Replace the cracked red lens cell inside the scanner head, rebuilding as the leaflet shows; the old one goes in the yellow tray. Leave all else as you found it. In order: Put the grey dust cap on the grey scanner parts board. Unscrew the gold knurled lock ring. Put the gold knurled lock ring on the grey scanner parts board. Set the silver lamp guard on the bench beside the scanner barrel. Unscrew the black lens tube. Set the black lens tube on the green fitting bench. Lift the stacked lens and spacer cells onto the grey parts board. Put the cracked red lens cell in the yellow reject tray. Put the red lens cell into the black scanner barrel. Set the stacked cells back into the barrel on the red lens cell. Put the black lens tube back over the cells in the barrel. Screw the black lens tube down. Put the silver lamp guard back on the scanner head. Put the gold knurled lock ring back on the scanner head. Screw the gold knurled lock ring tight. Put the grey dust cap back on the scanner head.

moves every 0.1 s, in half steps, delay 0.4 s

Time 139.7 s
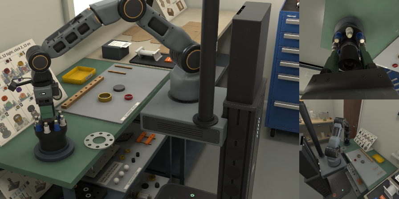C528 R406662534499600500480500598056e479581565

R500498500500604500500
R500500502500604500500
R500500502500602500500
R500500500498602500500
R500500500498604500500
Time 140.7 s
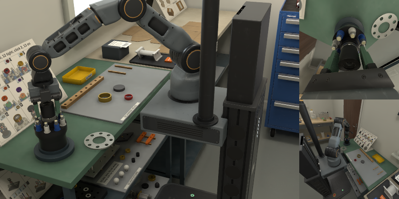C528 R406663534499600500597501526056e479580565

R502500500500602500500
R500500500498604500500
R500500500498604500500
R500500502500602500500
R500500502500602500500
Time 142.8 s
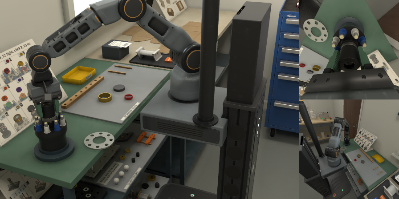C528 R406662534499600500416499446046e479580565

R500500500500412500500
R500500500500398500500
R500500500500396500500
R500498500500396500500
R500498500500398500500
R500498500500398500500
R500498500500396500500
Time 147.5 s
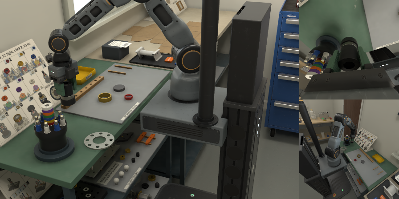C528 R416664571499600500564501576046e487569582

R500546500500506500500
R500526500
R502510502
hold
hold
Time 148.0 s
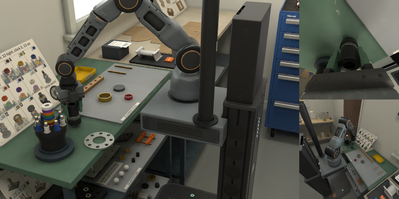C528 R417688576500600500586500552046e476578582

R500504500
R500504500500500498514
hold
hold
hold
hold
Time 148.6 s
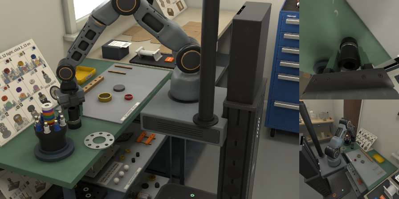C528 R417691576499600500586501551046e475579582

hold
R500478500
R502458502
R502448502
R500444500
R497424494500508500500
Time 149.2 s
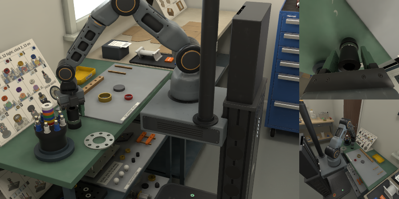C528 R417691576500600500586500551060e475580582

R495404487500514500483
R493400475500518500500
R491404461500520500500
R486412446500522500500
R483420434500522500500
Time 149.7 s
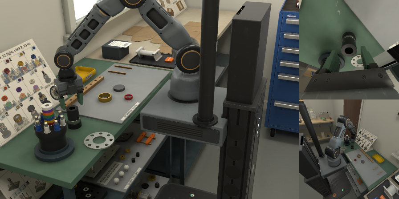C528 R417676575500600500587500549060e483573583

R479434423500524500500
R477446413500524500500
R474464405500522500500
R474482405500520500500
R478508419500516500500
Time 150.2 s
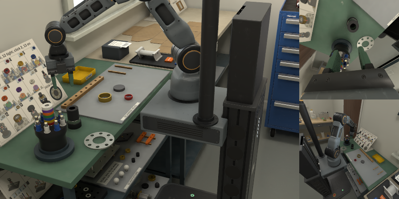C528 R414650563499600500595501531044e491567580

R484532438498512500500
R491548465498508500500
R498552488
R500534498
R500512500
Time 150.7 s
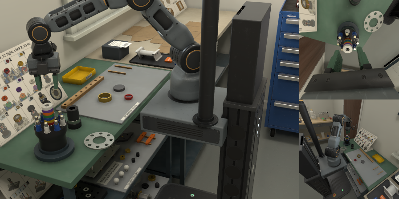C528 R408642539499600501599501511043e485574570

hold
hold
R500510502500502500500
R498524502
R498540500
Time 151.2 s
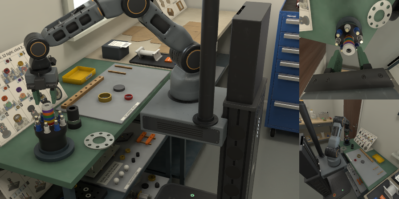C528 R407652534499600500600501508043e481577567

R498550500
R500554500
R500552500
R500540500
R500524500
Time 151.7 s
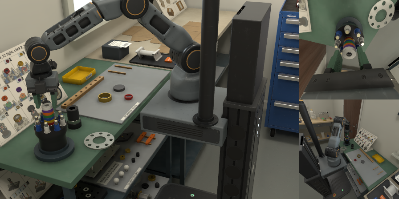C528 R406657534499600500600501507043e480579566

R500508500
R500502500
R500500500500500500479
hold
hold
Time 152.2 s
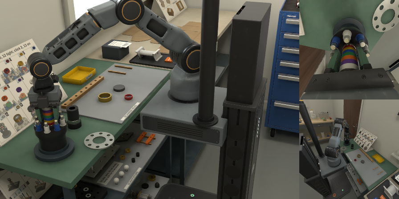C528 R406669534499600500600501507043e477583565

hold
hold
hold
hold
hold
R500470502
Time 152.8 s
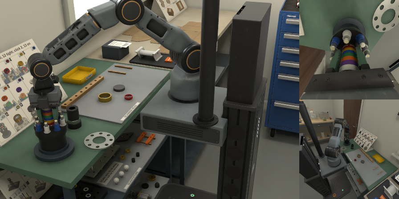C528 R406669534499600500600501507037e477583565

R503440504
R509430515500506500500
R517440533500514500500
R526456560500520500500
R537472585500524500500
R543490596500528500500
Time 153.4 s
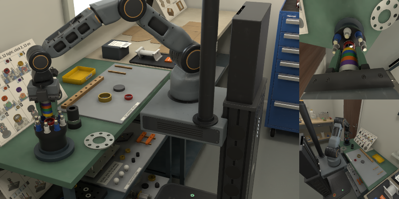C528 R407661535499600500600501506037e479580566

R543504598500530498500
R543516598502530498500
R541526598502530500500
R540534594500532500500
R540540590500534498500
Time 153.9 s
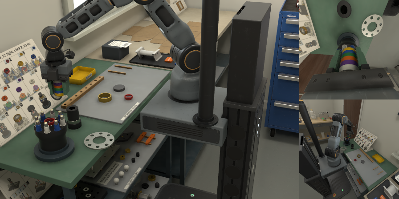C528 R415653555498600500599502484037e489569575

R539548588502534498500
R537556585502532500500
R533566577500530500500
R529574568500528500500
R525586556502526500500
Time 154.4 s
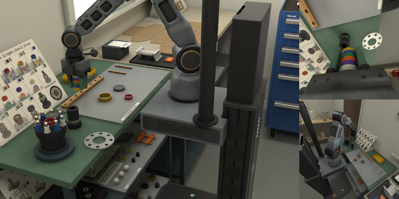C528 R426662581500600499589500455037e496564585

R518592543502524500500
R511588524500518500500
R506576509500512500500
R502552502
R500530500
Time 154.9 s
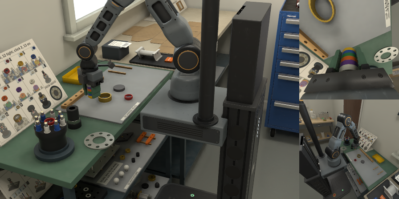C528 R434683600500600500574500433037e490567593

R500512500
hold
hold
R500504500500500500510
hold
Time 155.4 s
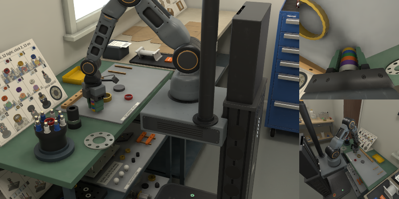C528 R435698602500600500569500427037e479576596

hold
hold
hold
hold
hold
hold
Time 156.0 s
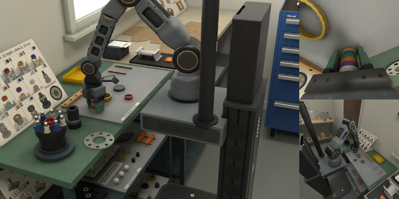C528 R435698602500600500569500427047e479576596

R500470500
R500440500
R500426500
R500426498
R493424485
R486424468500500500497
R476428448
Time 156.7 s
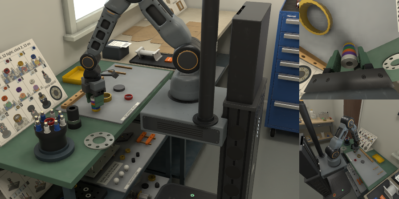C528 R435690602499600500569500427047e483572595

R469434433500498500500
R467444423
R464450419
R462456416
R461460414500498500500
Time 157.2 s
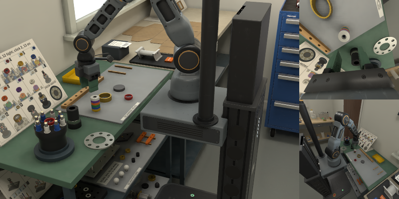C528 R432669593499600500569501427044e496564591

R461466412
R460470410
R460476410498498500500
R460482408
R458490406
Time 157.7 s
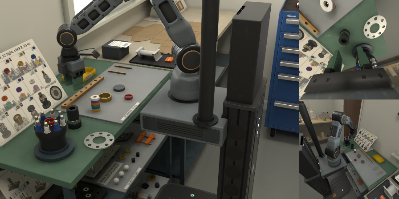C528 R422656570499600501570501428044e496565583

R460502410
R467522425
R475538446500498502500
R486550470
R496554491
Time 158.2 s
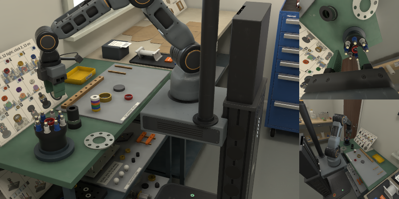C528 R411651544499600500570501429044e487571573

R500534500498500500500
hold
R500500502
hold
R500502500
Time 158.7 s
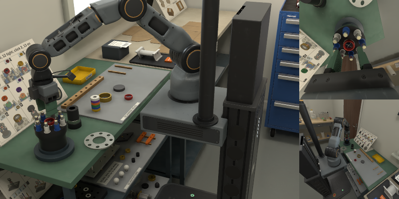C528 R407662534499600501571501430044e479580565

R500510500
R500520500
R498530502
R498534502
R500528500
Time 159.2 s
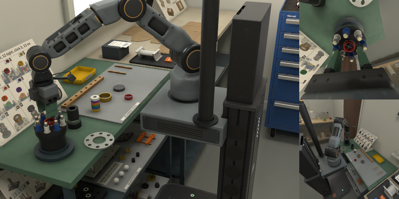C528 R406663534499600500571501429044e479580565

R500518500
R500510500
hold
hold
R500498500500500500478
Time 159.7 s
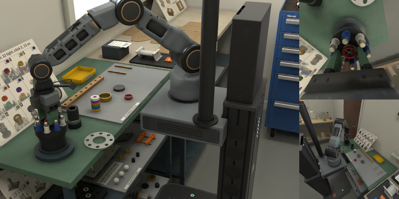C528 R406670534499600500571501429044e477583565

hold
hold
hold
R500500502
hold
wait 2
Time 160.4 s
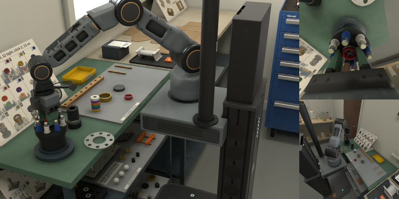C528 R406671534499600500571501430037e476583564

R500482500
R500464500
R500452500
R500448502
R501438514500506500500
R502428532500512500500
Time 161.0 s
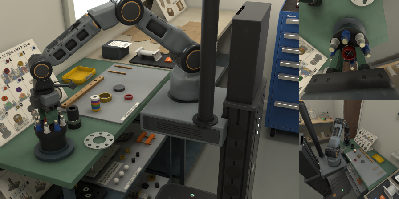C528 R406668534499600500571501429036e477583565

R501434559500514500500
R501450581500516500500
R502468593500518498500
R501480600500520498500
R499492602502520500500
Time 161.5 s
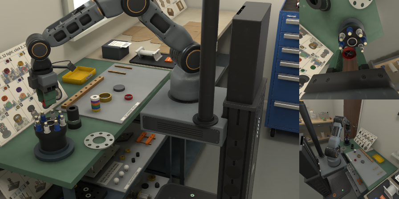C528 R406652539498600500567501426036e481577568

R501498604502520500500
R501502604500520500500
R499506602500522500500
R499510602502522500500
R499512602502522500500
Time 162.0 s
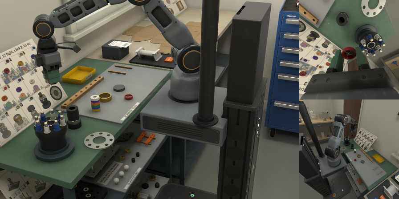C528 R406645566499600500552501415036e486571579

R501514602500524500500
R501516602500524500500
R499520602500522500500
R499522600500522500500
R501522600502524500500
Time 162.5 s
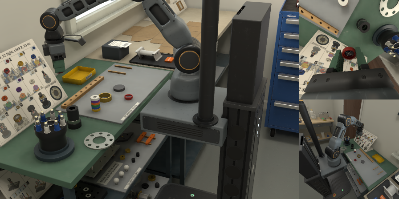C528 R406648594499600500533500406036e486570589

R501524600502524500500
R499526600500524500500
R499528600500522500500
R501530600500522500500
R500532598502522502500
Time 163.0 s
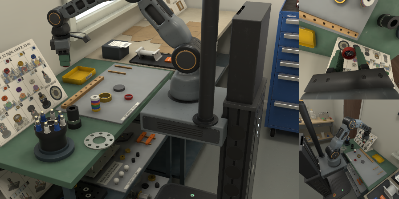C528 R406653623500600500511500401036e483573600

R500534598502522502500
R500534596500520500500
R500536596500520500500
R498540594502520500500
R499546592502518500500
